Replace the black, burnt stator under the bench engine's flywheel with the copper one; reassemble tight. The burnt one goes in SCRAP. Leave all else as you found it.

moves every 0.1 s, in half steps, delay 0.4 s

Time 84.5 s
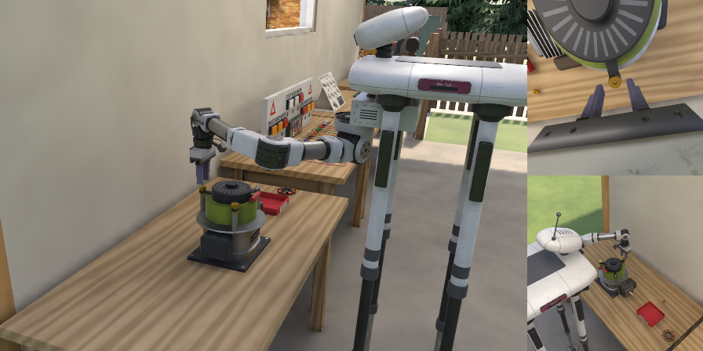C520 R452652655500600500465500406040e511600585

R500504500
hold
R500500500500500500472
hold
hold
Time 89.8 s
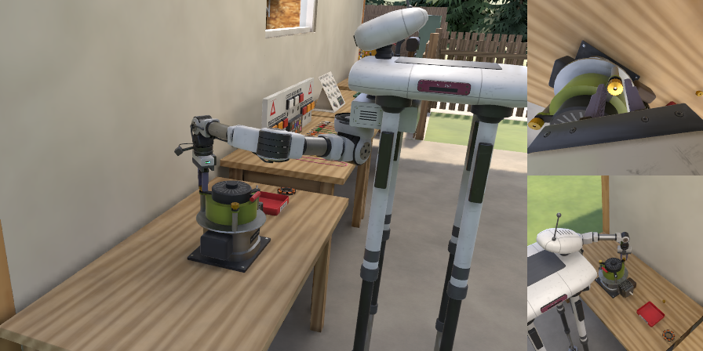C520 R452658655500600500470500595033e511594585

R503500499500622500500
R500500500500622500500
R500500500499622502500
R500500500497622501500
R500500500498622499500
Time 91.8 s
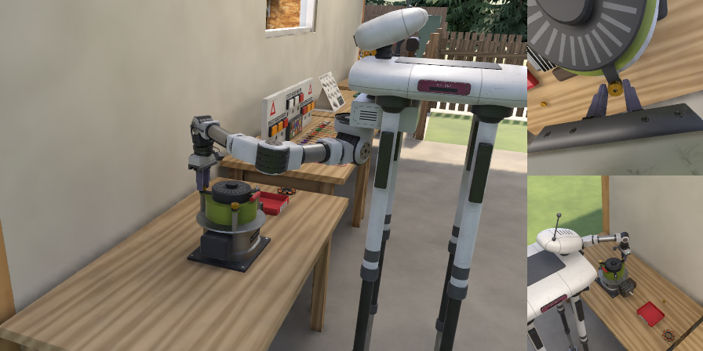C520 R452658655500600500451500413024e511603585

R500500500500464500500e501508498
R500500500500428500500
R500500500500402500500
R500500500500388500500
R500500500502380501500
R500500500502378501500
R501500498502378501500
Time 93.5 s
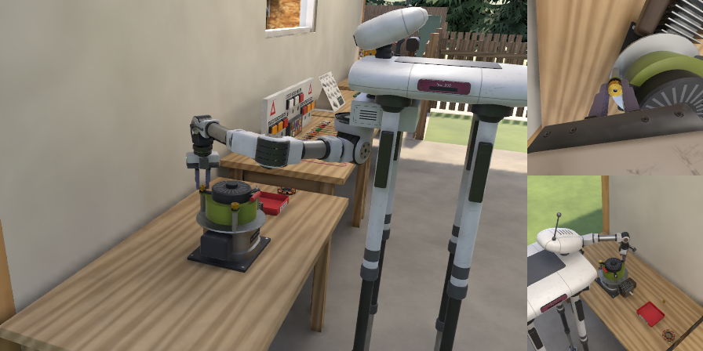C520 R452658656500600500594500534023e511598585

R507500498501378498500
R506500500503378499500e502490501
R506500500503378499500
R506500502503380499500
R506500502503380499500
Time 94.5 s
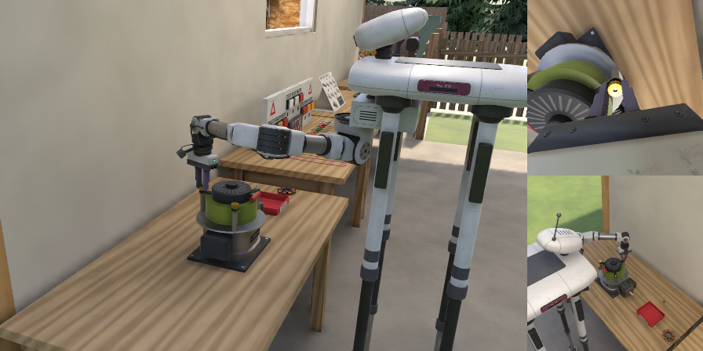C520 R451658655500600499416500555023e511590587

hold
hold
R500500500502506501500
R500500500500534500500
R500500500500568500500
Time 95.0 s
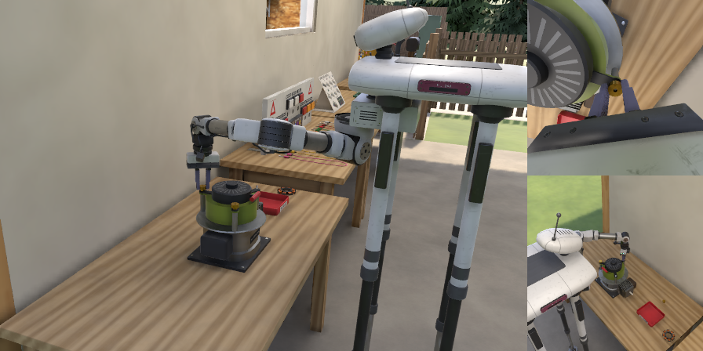C520 R452658655500600499403500474023e512586587

R499500502500596500500
R500500500500612500500
R500500500498620499500
R501500498497622501500
R500500500499622502500
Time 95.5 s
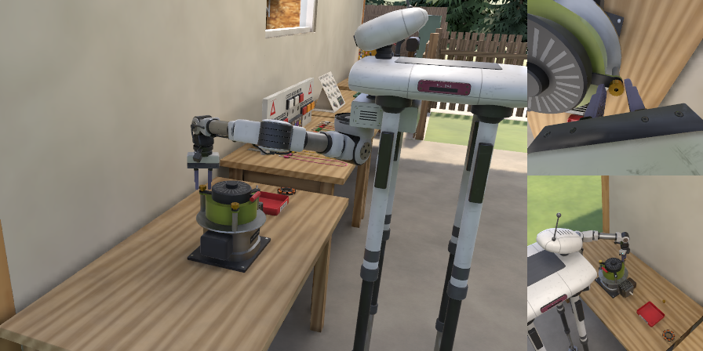C520 R452658655500600500400500497033e512588587

R500500500500622500500
R500500500500622500500
R500500500500622500500
R500500500500622500500
R498500499497622501500
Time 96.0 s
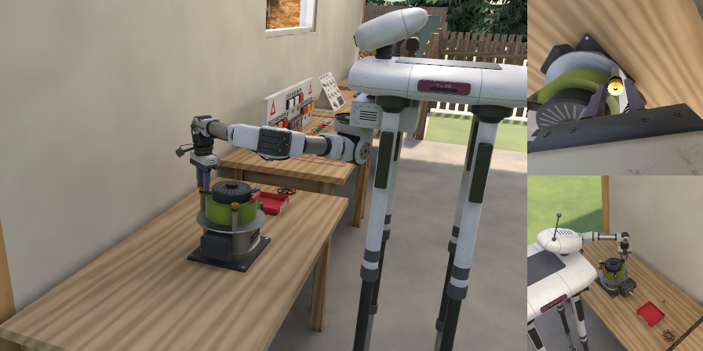C520 R452658655500600500449500586033e512592586

R500500500497622501500e496520501
R500500500500620500500
R500500500500620500500
R501500498500622500500
R500500500498622499500
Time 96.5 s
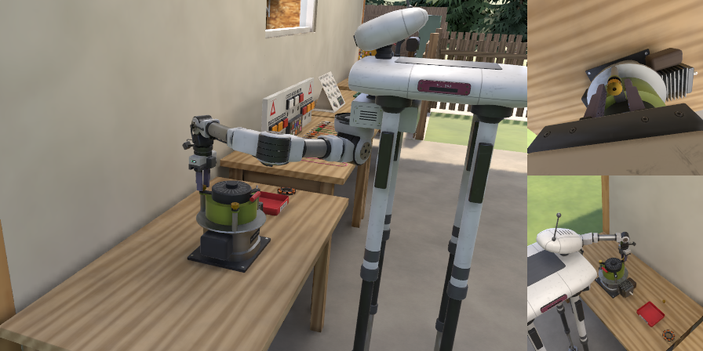C520 R452658655500600500555500584033e511596585

R500500500497622501500
R500500500499622502500
R500500500500622500500
R500500500498622499500
R500500500498622499500
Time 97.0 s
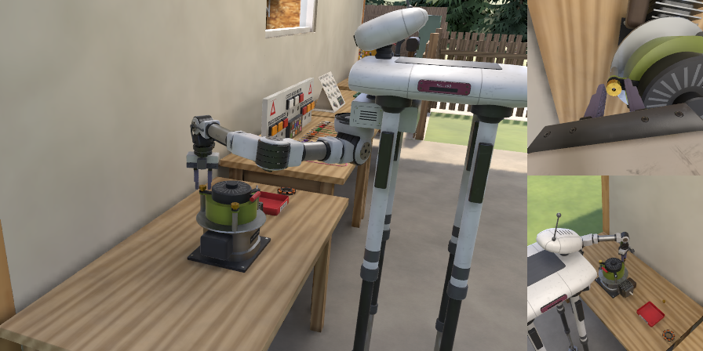C520 R452658655500600500599500488033e511600585

R500500500500620500500
R500500500500618500500
R500500500499606502500
R500500500499588502479
R500500500498552499500
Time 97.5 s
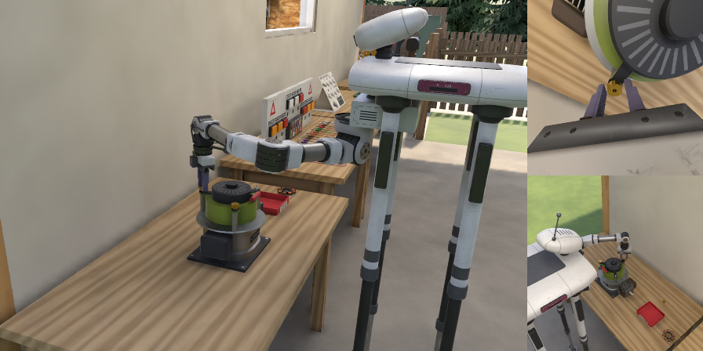C520 R452658655500600500534500406033e511602585

R500500500498520499500
hold
hold
hold
hold
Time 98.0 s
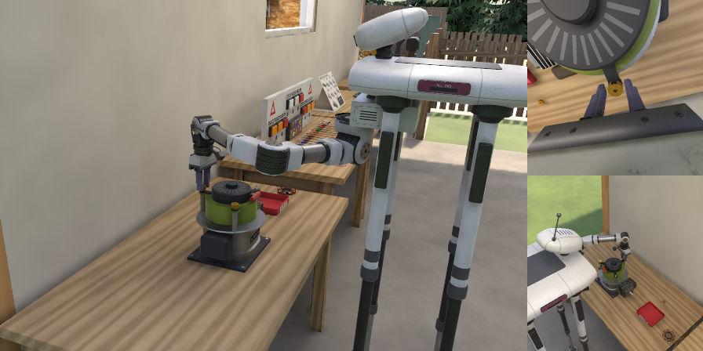C520 R452658655500600500453500412033e511603585

hold
R500500500502466501500
R500500500502428501500
R500500500502400501500e500500500
R500500500502388501500
R500500500502380501500
R500500500502378501500
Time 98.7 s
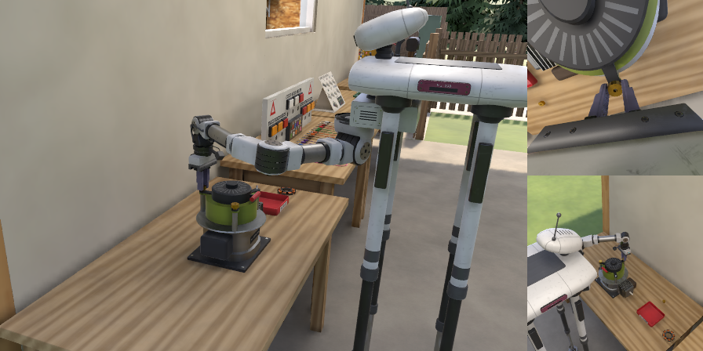C520 R452658655500600500459500409023e510603585

R501500498502378501500
R501500498502378501500
R501500498502378501500
R501500498502378501500e503496497
R501500496502378501500
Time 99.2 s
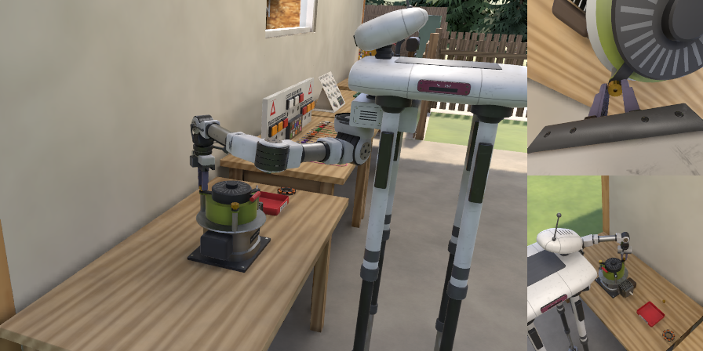C520 R452658656500600499555499417023e510601585

R503500497502378501500
R503500497502378501500
R503500497502378501500
R505500497500378500500
R505500497501378498500e503492499
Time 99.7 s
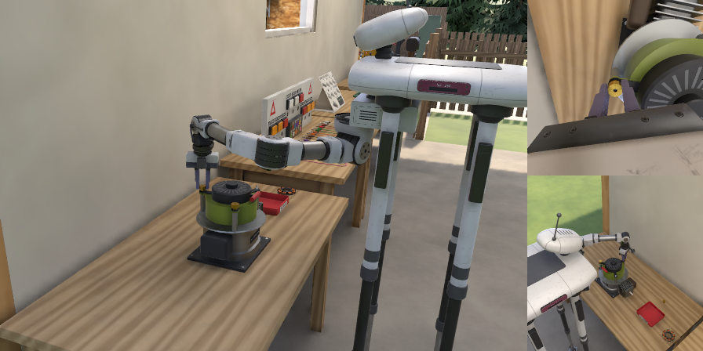C520 R452658656500600500599500512023e510599586

R505500497501378498500
R506500500503378499500
R506500500503378499500
R506500500503380499500
R506500500503380499500
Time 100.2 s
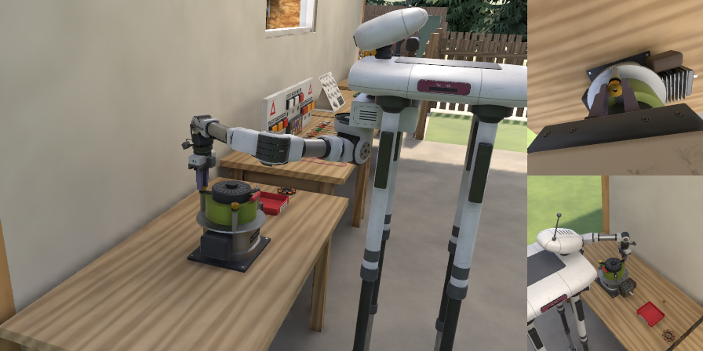C520 R451658655500600500533500594023e511596585

R506500502503378499500e501488503
R506500502503378499500
R505500504504382499500
R505500504504394499500
R503500503502412501510
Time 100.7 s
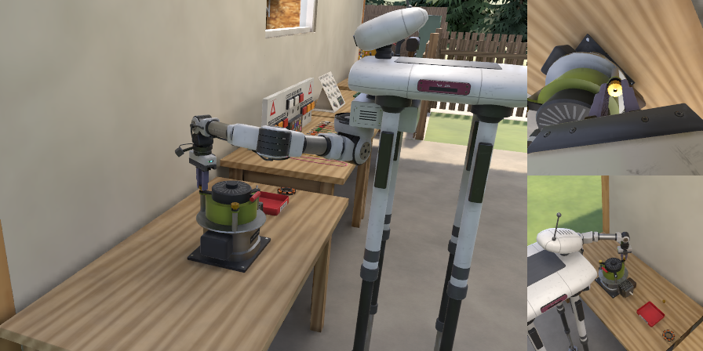C520 R451657655500600499431500572023e511591586

R503500503502448501500
R503500503502480501500
hold
hold
hold
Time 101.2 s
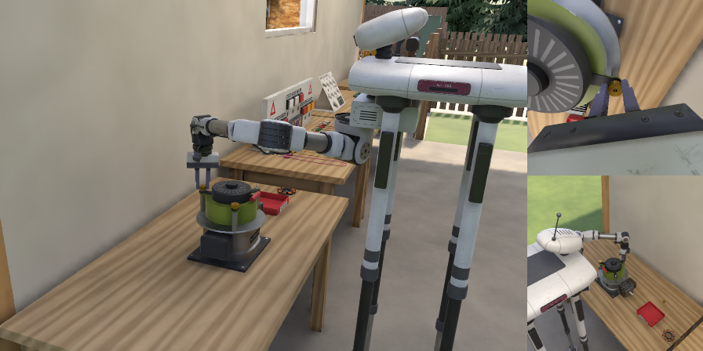C520 R452657655500600499402500481023e512587587

R500502500500508500500
R500500500500536500500
R500500500500568500500
R500500500500596500500
R500500500500612500500
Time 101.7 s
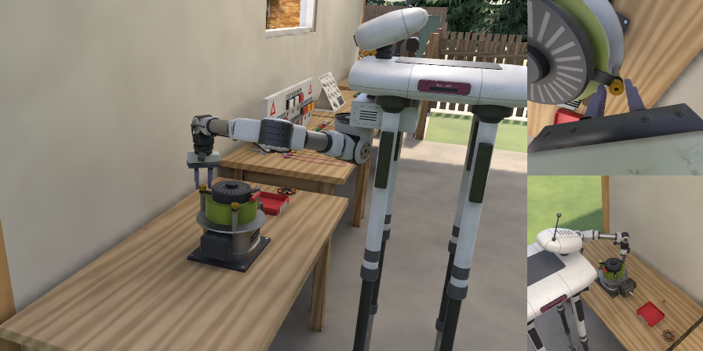C520 R452657655500600500404500472033e512586587

R500500500498620499500e497524495
R498500499497622501500
R500500500500622500500
R500500500500622500500
R500500500499622502500
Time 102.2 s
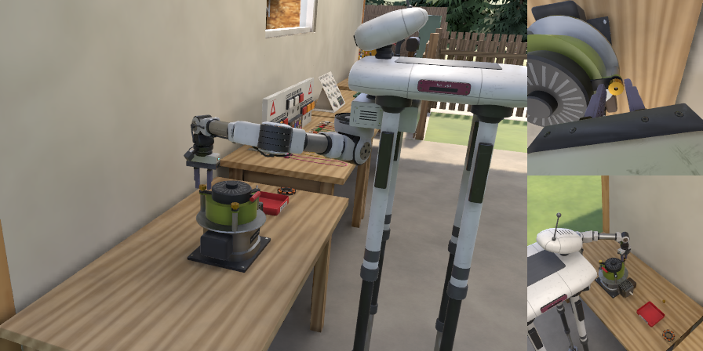C520 R452657655500600500407500537033e512589586

R500500500499622502500
R501500498498620499500
R498500499498620499500
R500500500500622500500
R500500500500622500500
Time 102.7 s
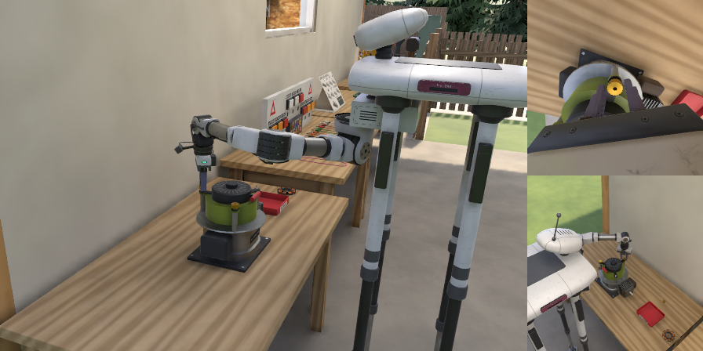C520 R452657655500600500492500600033e511594585

R500500500499622502500
R500500500499622502500
R500500500498622499500
R500500500498620499500
R500500500500620500500
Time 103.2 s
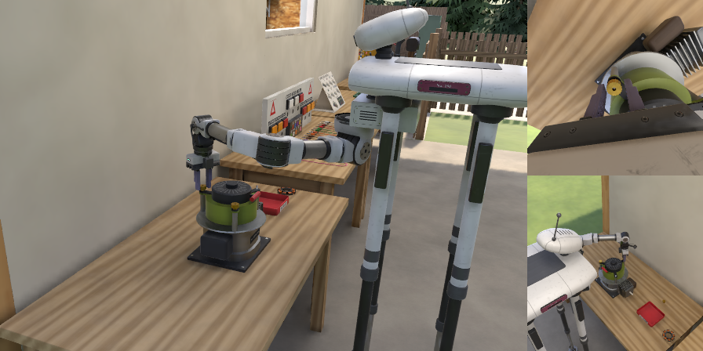C520 R452657655500600500585500552033e511598585

R500500500500622500500
R500500500497622501500
R500500500497622501500
R500500500498622499500
R500500500500620500500
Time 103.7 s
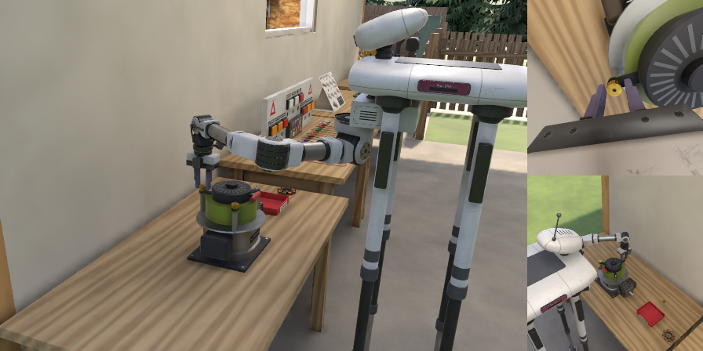C520 R452657655500600500585500447033e511600585

R500500500500606500500
R500500500500588500479
R500500500500552500500
hold
hold
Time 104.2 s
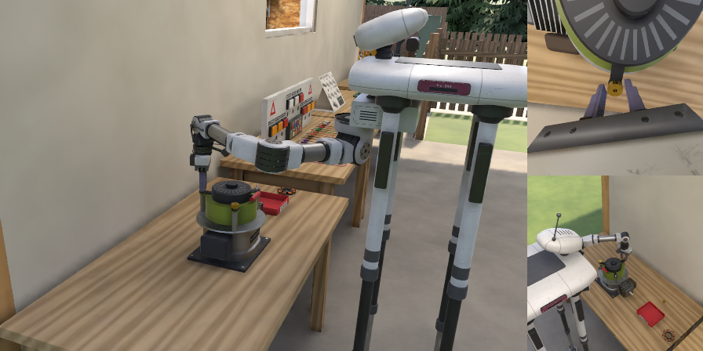C520 R452657655500600500491500400033e510602585

R500500500500500500500
hold
hold
hold
R500500500500466500500e500502500
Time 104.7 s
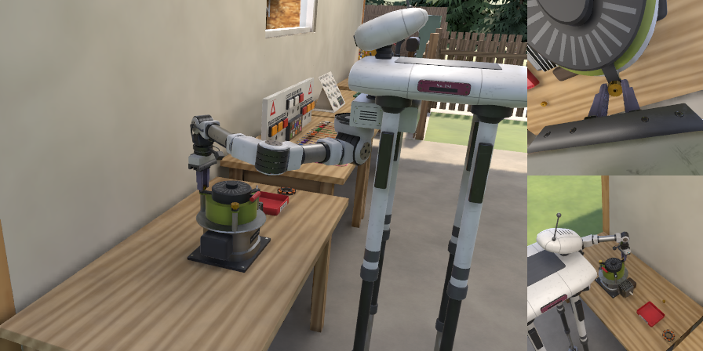C520 R452657655500600500451501413023e511603585

R500500500500428500500
R500500500500402500500
R500500500500388500500
R500500500500380500500e500498500
R500500500502378501500
R501500498502378501500
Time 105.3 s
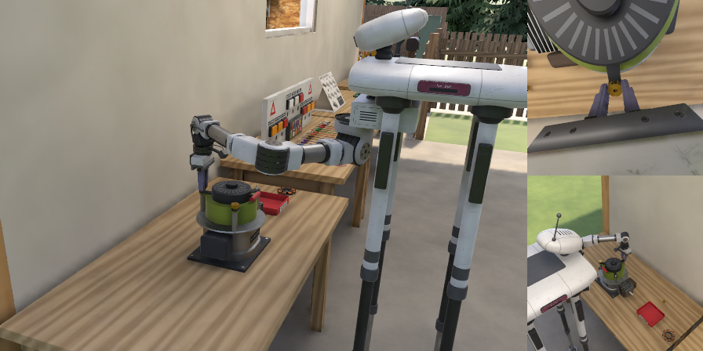C520 R452657655500600500483500401023e511603585

R501500498503378499500
R501500498502378501500
R501500498502378501500
R501500496502378501500
R503500497502378501500
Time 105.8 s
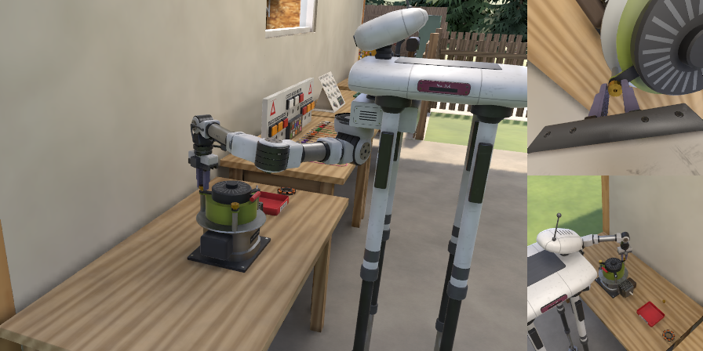C520 R452657656500600500579500439023e510601585

R503500497502378501500e503494497
R503500497501378498500
R505500497501378498500
R505500497503378499500
R505500497503378499500
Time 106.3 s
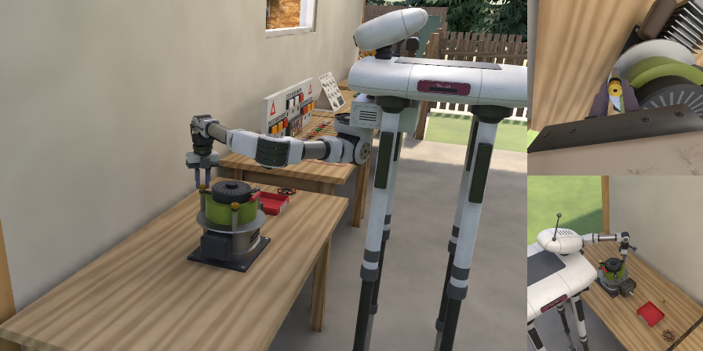C520 R452657656500600500590500544023e511598585

R507500498503378499500
R506500500503378499500
R506500500503380499500e502490501
R506500502503380497500
R506500502503378499500
